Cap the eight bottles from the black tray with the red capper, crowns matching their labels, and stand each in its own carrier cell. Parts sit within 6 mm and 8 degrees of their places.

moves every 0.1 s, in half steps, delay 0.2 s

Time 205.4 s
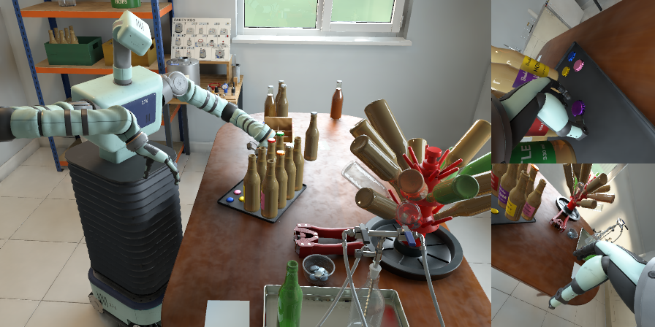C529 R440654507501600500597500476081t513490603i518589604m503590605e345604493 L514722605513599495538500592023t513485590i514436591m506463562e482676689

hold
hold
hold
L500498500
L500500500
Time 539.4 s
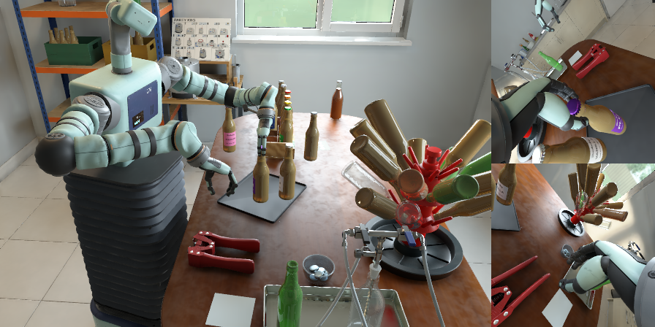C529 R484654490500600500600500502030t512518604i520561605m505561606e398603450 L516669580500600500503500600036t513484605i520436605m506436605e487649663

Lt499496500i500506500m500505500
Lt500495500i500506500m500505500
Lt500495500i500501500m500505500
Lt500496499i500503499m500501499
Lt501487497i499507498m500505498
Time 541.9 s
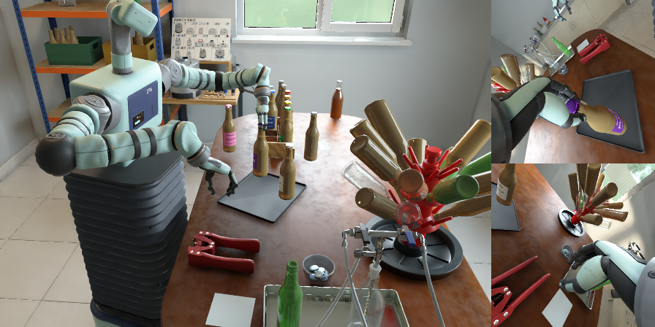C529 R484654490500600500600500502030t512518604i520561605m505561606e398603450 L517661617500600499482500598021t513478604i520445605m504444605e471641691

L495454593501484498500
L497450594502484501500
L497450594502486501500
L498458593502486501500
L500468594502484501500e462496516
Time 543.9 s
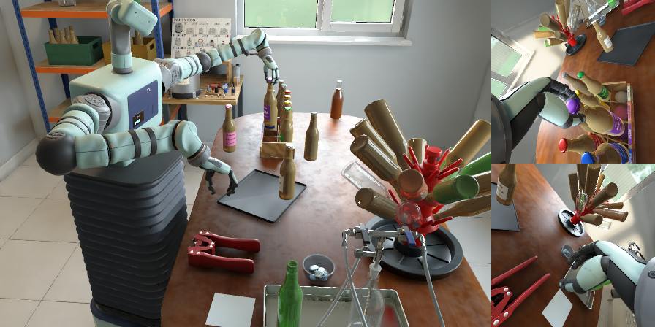C529 R484654490500600499600500502030t512518604i520561605m505561606e398603450 L531646709499600499434500575021t512478604i520445605m506444605e450624708

L503492505501498498500
hold
hold
hold
hold
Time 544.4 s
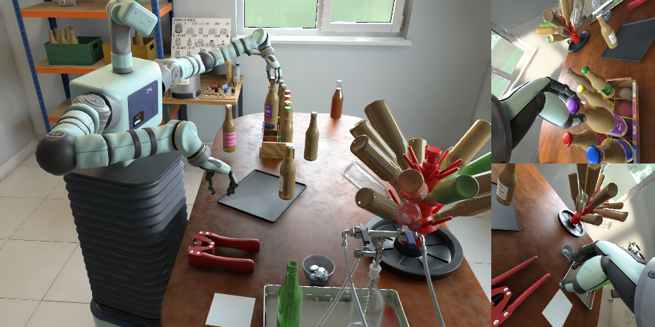C529 R484654490500600499600500502030t512518604i520561605m505561606e398603450 L533647711500600500432500573021t512478604i520445605m506444605e454623707

hold
L494490495
hold
L495492496
hold
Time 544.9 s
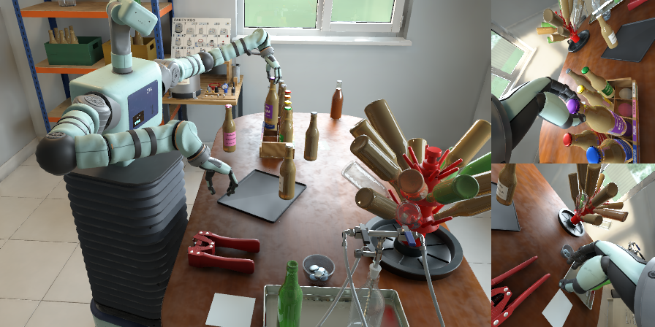C529 R484654490500600499600500502030t512518604i520561605m505561606e398603450 L533646711500600500432500573021t512478604i520445605m506444605e453623707

hold
Lt503478493
hold
hold
L494506498
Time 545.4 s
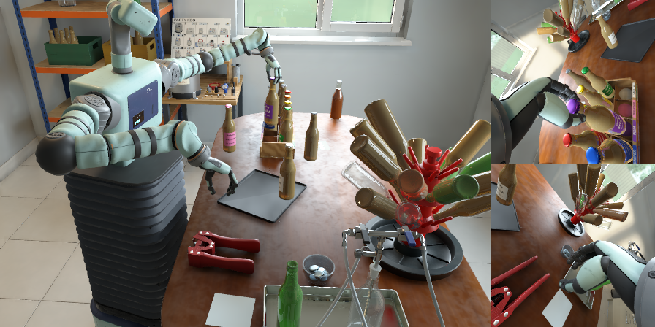C529 R484654490500600499600500502030t512518604i520561605m505561606e398603450 L533646711500600500432500573021t512478604i520445605m506444605e453623707

L494524498
L496542499
L496552499502500501500
L496546499
L494530498
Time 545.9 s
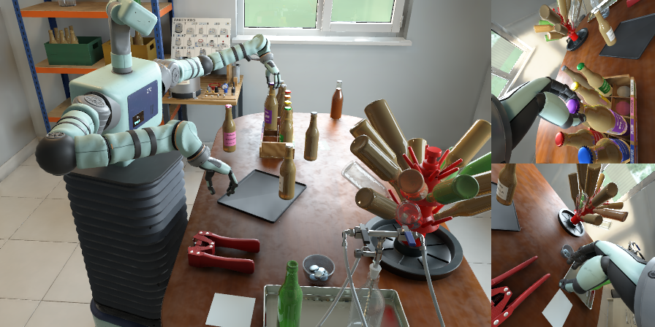C529 R484654490500600499600500502030t512518604i520561605m505561606e398603450 L533655711500600500432500573021t512478605i520445605m506444605e453627707

L494512498
hold
hold
hold
L497500498e504512495
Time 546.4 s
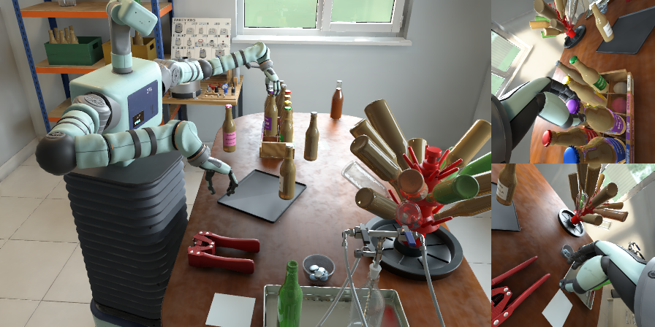C529 R484654490500600499600500502030t512518604i520561605m505561606e398603450 L532662711499600500432499573021t512478605i520445605m506444605e452632706

L497508498e502516494
L497512498
L496510499
L496510499
L497508498t503483495i499509498m499508497
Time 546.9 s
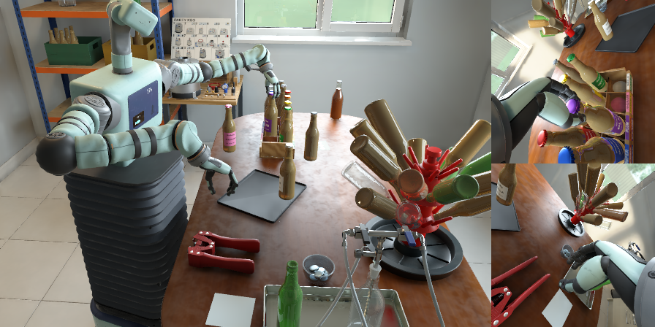C529 R485654490500600499600500502030t512518604i520561605m505561606e398603450 L532665711499600500432499573021t512478605i520445605m506444605e452634705

L497502498t501494499i500503499m500503499
L497496498500498500500t500501500i500499500m500499500
L497490498t499501500
L496488499500502500500t499501500i499498500m500498500
Lt500502500i500498500m500498500
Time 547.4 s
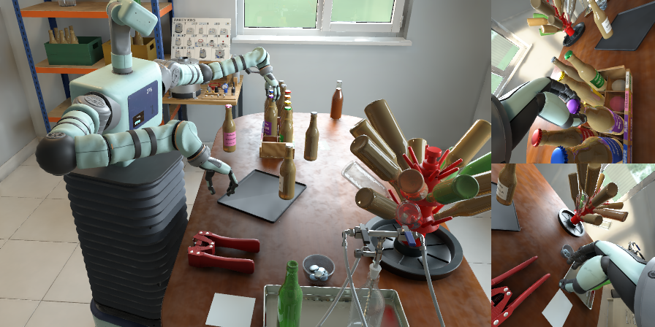C529 R484654490500600499600500502030t512518604i520561605m505561606e398603450 L532668711499600500431499573024t513480605i521443606m506443605e452636705

Lt500505500i500494500m500495500
Lt500510499i500490499m500489499
Li500491499m500489499
Li500494500m500494500
Lm500499500
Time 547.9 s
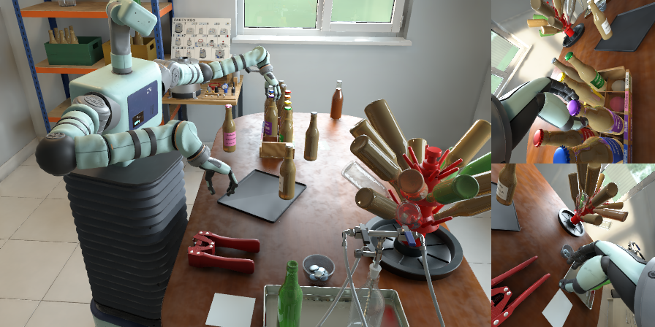C529 R484654490500600499600500502030t512518604i520561605m505561606e398603450 L532667711499600500432499573040t512487604i520435605m506434605e452635705

L497488498t501501500
L498472499
L487456494
L470448484
L447458471498504499500
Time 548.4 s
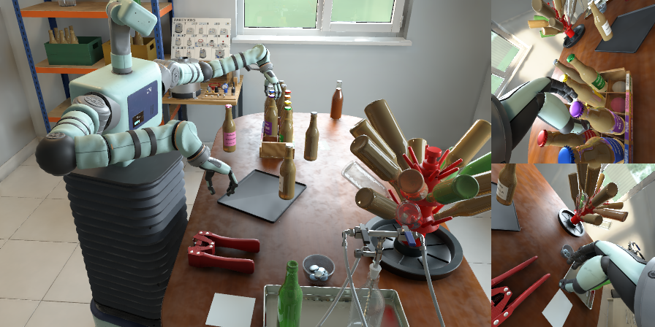C529 R484654490500600499600500502030t512518604i520561605m505561606e398603450 L532663711499600500432499573047t513490604i520431605m506431605e452634705

L421478458498506499500
L404492450500506500500
L401498448500506500500
L404502447497506500500
L404504447497506500500e417528496
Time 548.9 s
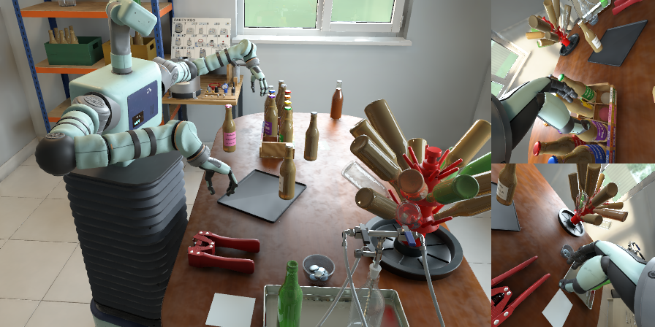C529 R484654490500600499600500502030t512518604i520561605m505561606e398603450 L513657701501600501435500576047t513491604i520431605m506431605e434634711

L406502449499506502500e418524491
L409500451499506502500e425514489
L423498459e436510488
L444498471
L468498482499502502500
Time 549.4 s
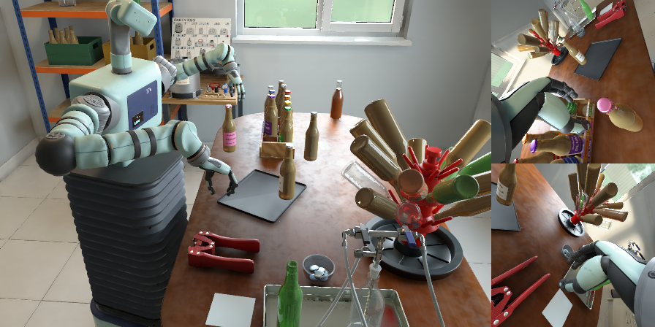C529 R484654490500600499600500502030t512518604i520561605m505561606e398603450 L489658688501600501438500579047t513491604i520431605m506431605e411641709

hold
hold
hold
L497496500
hold
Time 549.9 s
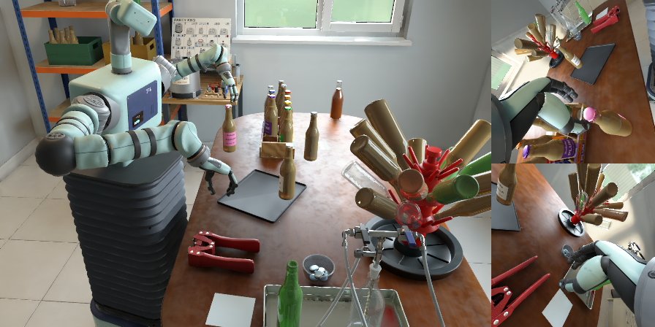C529 R484654490500600499600500502030t512518604i520561605m505561606e399604450 L483658685501600501439500579047t513491604i520431605m506431605e404642708

hold
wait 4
L499498502
hold
hold
hold
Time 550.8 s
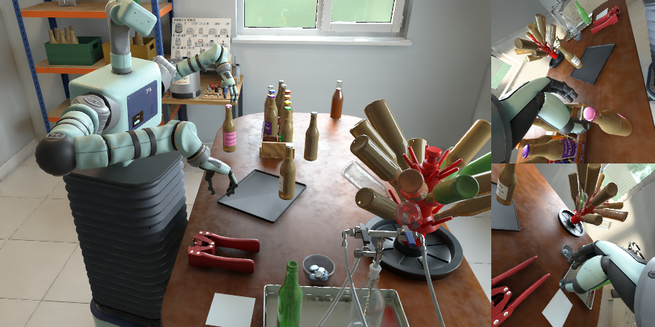C529 R484654490500600499600500502030t512518604i520561605m505561606e399604450 L483658685500600500439500579047t513491604i520431605m506431605e404642708

L494510501
L493524502
L493536502
L493542502t500496500i500503500m500503500
L494538501t500494500i500505500m500505500
L497528500i500505500
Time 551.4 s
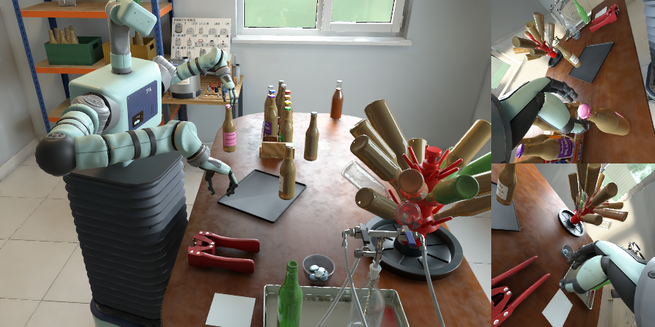C529 R484654490500600499600500502030t512518604i520561605m505561606e399604450 L482663686501600500439500579047t513491604i520431605m506431605e403645706

L498514499t500496500i500505500m500505500
Lt500496500i500505500m500505500
Li500505500m500505500
L497496500t500497500i500506500m500505500
Lt500497500i500506500m500505500
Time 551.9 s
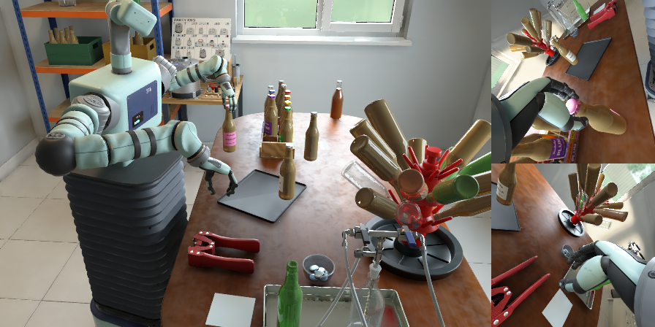C529 R484654490500600499600500502030t512518604i520561605m505561606e399604450 L482670686501600500439500579034t513484604i520438605m506438605e402650704

Lt500497500i500501500m500505500
Lt500497500m500505500
Lt500501500i499502499m499500500
Lt500493499i499507499m499503499
Lt501484496i499510498m499507497
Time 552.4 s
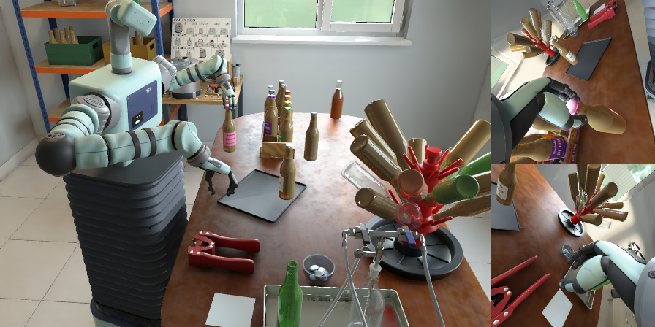C529 R484654490500600499600500502030t512518604i520561605m505561606e399604450 L482670686500600500439500579025t513481604i520443606m506444605e402650704

L497496500i499508498m500507497
L497488500t501487497e503502500
L497478500t501486497i499509498m500507498
L501460498t501484496
L506448499t501482495i498510497m500509497
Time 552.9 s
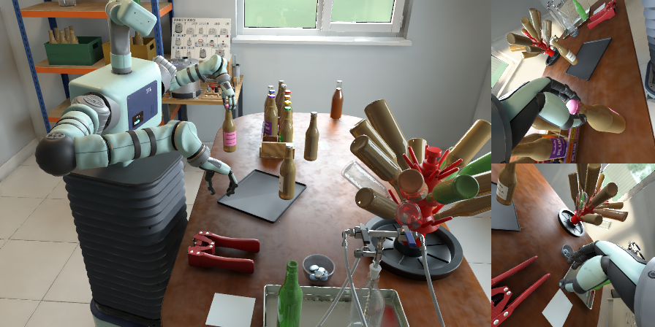C529 R484654490500600499600500502030t512518604i520561605m505561606e399604450 L482670686500600501439500579022t513479604i520445605m505445605e402650704

L510450500t501480494i498511496m500510496
L519460502498500499500t502479493i498512496
L530470504
L539470505
L551466507500502500500
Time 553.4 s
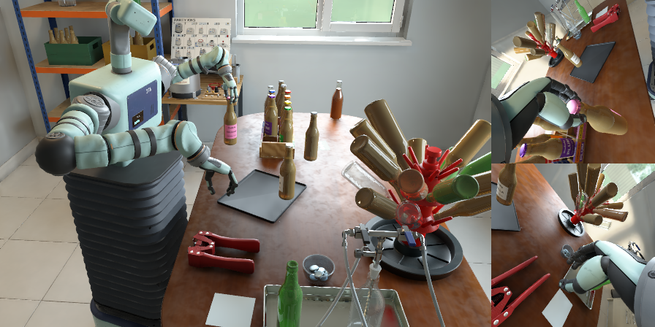C529 R484654490500600499600500502030t512518604i520561605m505561606e398603450 L485660686500600500439500579021t513479604i521446605m505446605e406643708

L560462504e566476514
L569458503e573468511
L576454504e578462508
L579458503e579458503
L579468503
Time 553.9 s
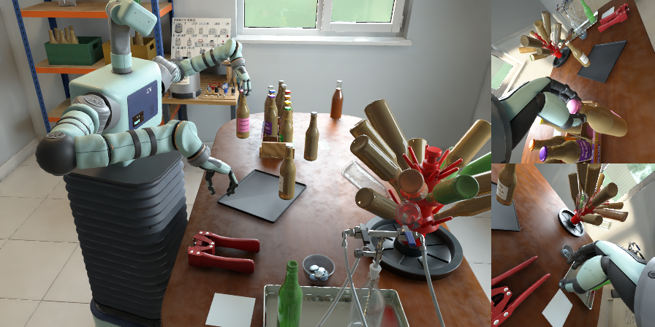C529 R484654490500600499600500502030t512518604i520561605m505561606e398603450 L501652688500600499440500580020t513479604i521446606m505446605e422635712

L573480507
L564488510
L551492512
L540492514
L529494512
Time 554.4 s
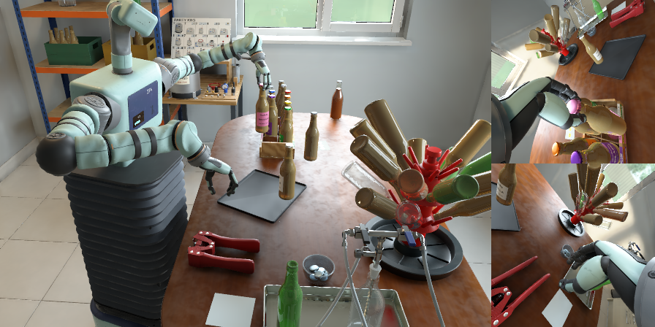C529 R485654490500600499600500502030t512518604i520561605m505561606e398604450 L522647690500600499440500580020t513479604i521446606m505446605e441625711

L518494509
L509492505500502500500
L504492501
L500492500
hold
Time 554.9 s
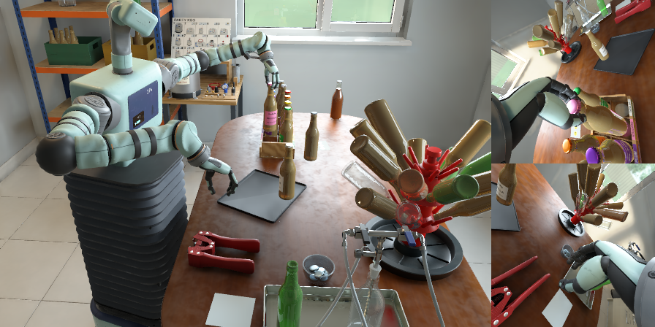C529 R484654490500600499600500502030t512518604i520561605m505561606e398603450 L530647693500600499441500580020t513479604i521446606m505446605e449622709

hold
hold
hold
hold
L495492496
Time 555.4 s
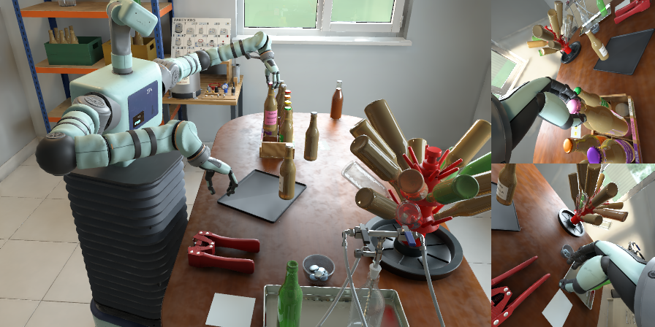C529 R484654490500600499600500502030t512518604i520561605m505561606e398603450 L531647693500600499441500581020t513479604i521446606m505446605e449622708

hold
hold
L497492498
hold
hold
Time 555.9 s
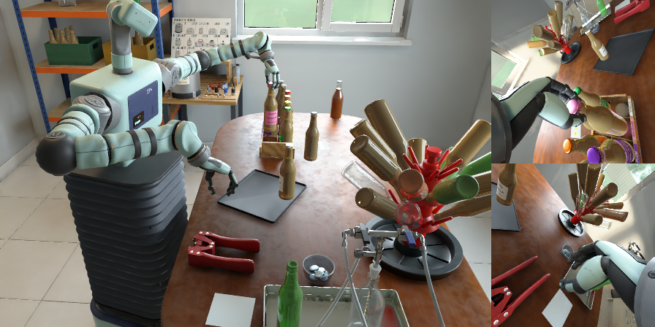C529 R484654490500600499600500502030t512518604i520561605m505561606e398604450 L531647693500600499441500581020t513479604i521446606m505446605e449622709

L496506499501498498500
L496524499
L494542498t503479493i497512496
L495552496
L497546498
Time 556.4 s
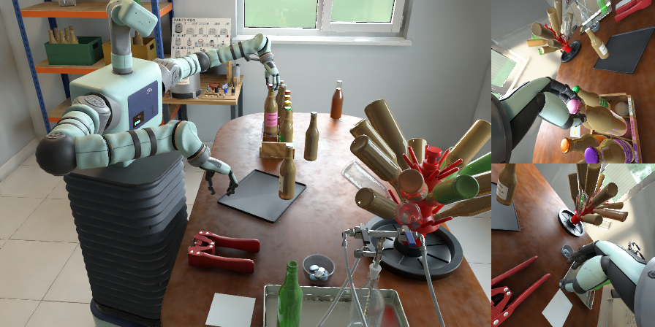C529 R484654490500600499600500502030t512518604i520561605m505561606e398604450 L531650693500600500440500580020t513479604i521446606m505446605e449624709

L497530500
L496512499
hold
hold
hold
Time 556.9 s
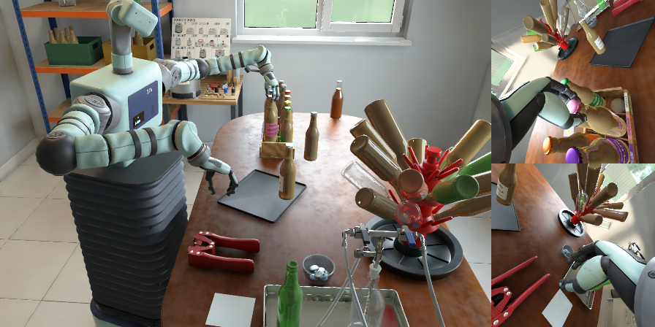C529 R485654490500600499600500502030t512518604i520561605m505561606e398604450 L531662693500600500440500580021t514479604i520446606m505446605e447631708

hold
L496500499
L496508499
L497514498
L497514498
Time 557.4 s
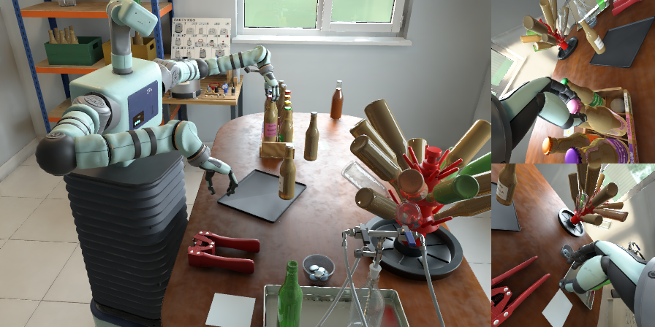C529 R484654490500600499600500502030t512518604i520561605m505561606e398604450 L530662693500600500440500580021t514479604i520446606m505446605e447632708

L497508498
L497508498t501484495i498509497m500507497
Lt500495499i499503499m500502499
L496496499501498498500t500501500i500499500m500499500
L496492499t500501500i500499500m500499500
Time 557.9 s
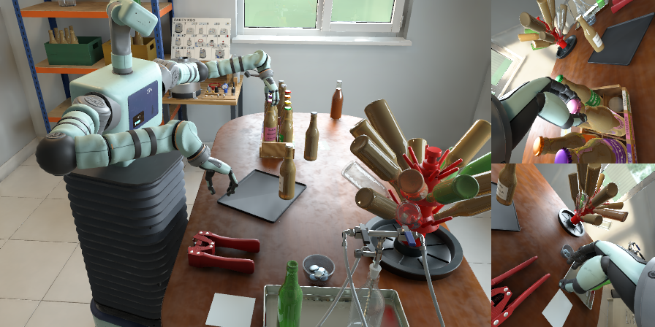C529 R484654490500600499600500502030t512518604i520561605m505561606e398603450 L530667693500600500440500580021t514479604i520446606m505446605e447635707

L497490500500502500500t500501500i500498500m500498500
L497492500t500501500i500498500m500498500
Lt500505500i500494500m500494500
Lt500510500i500489500m500489500
Li500490500m500489500
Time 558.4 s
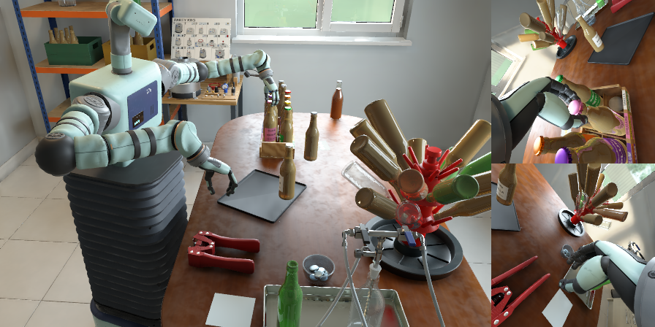C529 R484654490500600499600500502030t512518604i520561605m505561606e398604450 L530667693501600500440501580026t513482605i520443606m505443605e447634707

Lt499504500m500493500
hold
hold
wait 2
L497480500
L498464499
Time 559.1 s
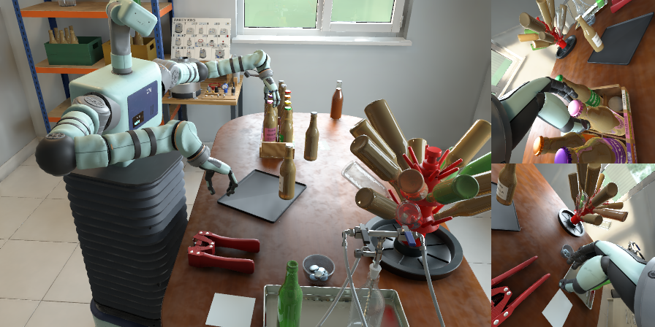C529 R484654490500600499600500502030t512518604i520561605m505561606e398604450 L530667693501600500440500580046t513490605i520432606m505431605e447634707

L499450482500502500500
L503442461500506500500
L505448432500510500500
L507458411500514500500
L508468399500516500500
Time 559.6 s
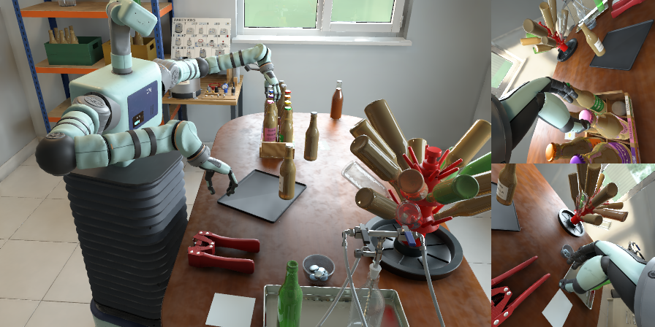C529 R484654490500600499600500502030t512518604i520561605m505561606e398604450 L531658689501600500442500581046t513490605i520432606m505431605e449629708

L509476398500514500500e542494482
L509482395497514500500
L509486395497514500500
L509490395498514499500
L510494393498516499500
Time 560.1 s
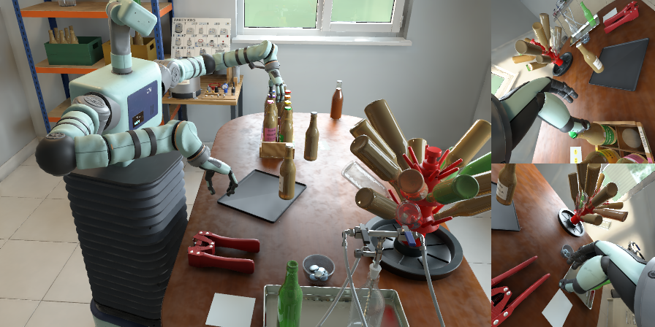C529 R484654490500600499600500502030t512518604i520561605m505561606e398603450 L534650663500600501453499588046t513490605i520431606m505431605e458625704

L510498393498516499500
L510500393498514499500
L509504395498514499500
L509508395498516499500
L510510393498516499500e556532429
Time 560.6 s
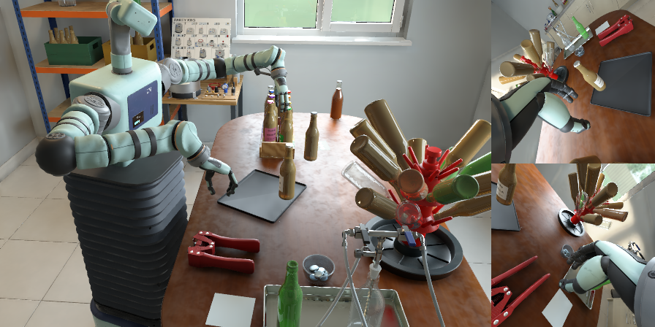C529 R484654490500600499600500502030t512518604i520561605m505561606e398603450 L537650634500600501466499594046t513490605i520431606m505431605e473627694

L509512395498514499500e554530425
L509514395498514499500e548526423
L509516398498514499500
L508514402498514499500
L507512414498512499500
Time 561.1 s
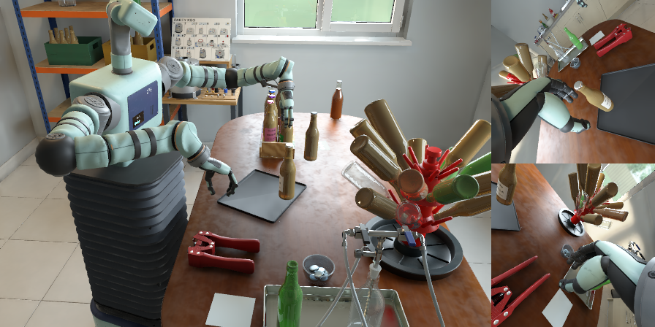C529 R484654490500600499600500502030t512518604i520561605m505561606e398603450 L540654606500600501479499598046t513490605i520431606m505431605e487634675

L504506434498508499500
L502502456498506499500
L500498480
hold
L499498502500500500500
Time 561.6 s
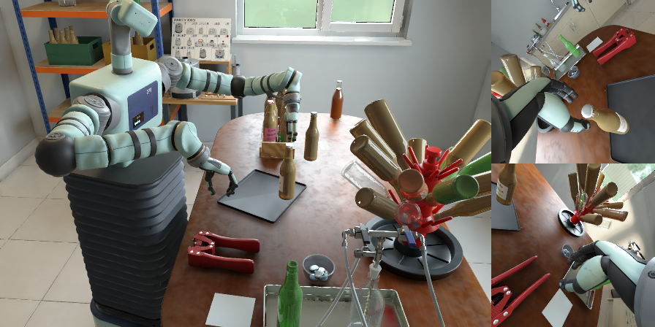C529 R484654490500600500600500502030t512518604i520561605m505561606e398603450 L542657585500600500489500599046t513490605i520431606m505431605e494636658

L499498502
hold
hold
hold
L498498503
L499498504
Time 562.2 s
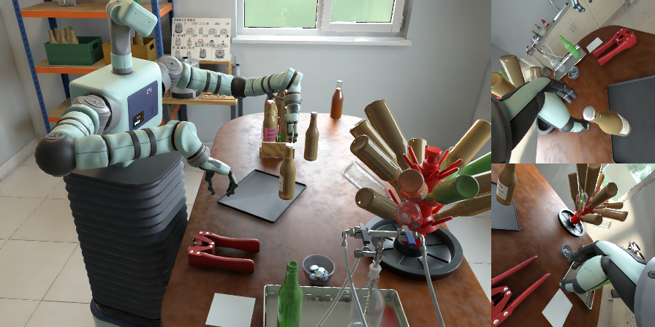C529 R484654490500600500600500502030t512518604i520561605m505561606e398603450 L542657584500600500489500599046t513490605i520431606m505431605e495636658

hold
hold
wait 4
L496508502
L493522502
L493536502
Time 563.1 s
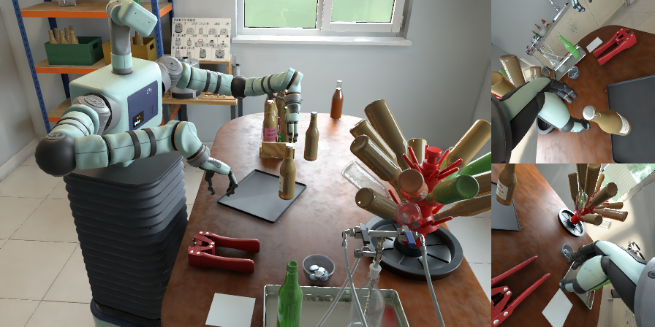C529 R484654490500600500600500502030t512518604i520561605m505561606e398603450 L542657584500600500489500599046t513490605i520431606m505431605e495636658

L495544503t500495500i500503500m500503500
L496538502t500493500i500505500m500505500
L497528500m500505500
L497514500t500495500i500506500m500505500
Lt500496500i500507500m500505500
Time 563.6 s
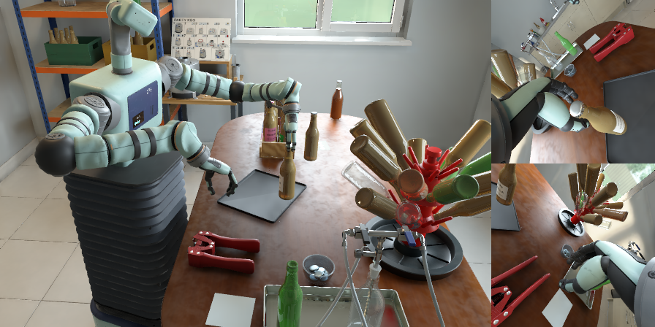C529 R484654490500600500600500502030t512518604i520561605m505561606e398603450 L541667585500600500489500599040t513486605i520434606m505434606e492641659

Lt500496500i500507500m500505500
L499496502t500495500i500507500m500506500
Lt500495500i500507500m500506500
Lt500499500i499502500m500506500
Lt500495499i499505499m500502499
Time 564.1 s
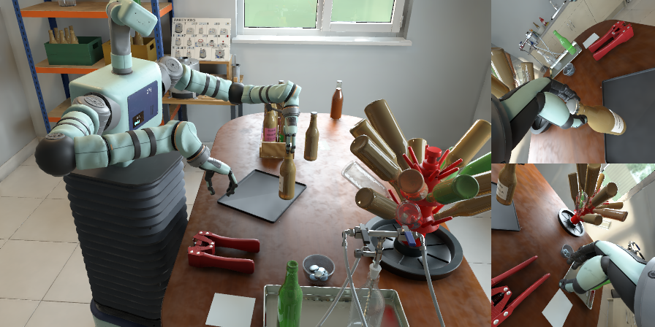C529 R484654490500600500600500502030t512518604i520561605m505561606e398603450 L541669585500600500489500599025t513480605i521443606m505442606e492642658

Lt501486496i498508497m500505497
Lt502477493i498511496m499508496
Lt502477492i498512496m499509496
hold
L498488503
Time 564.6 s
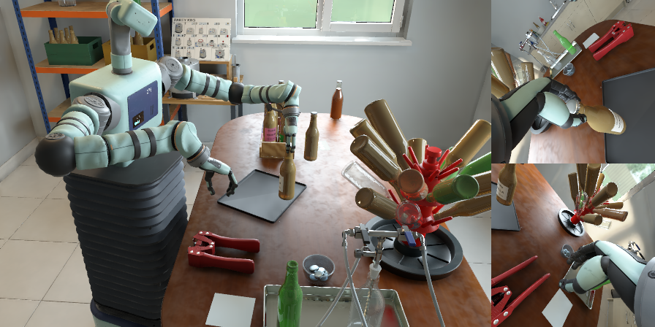C529 R484654490500600500600500502030t512518604i520561605m505561606e398603450 L541669585500600500489500599021t513479605i520445606m505444605e492642658

L498478503t502479493i498513496m500510496
L498464503
L495456506
L494462513500498500500
L494480523500496500500
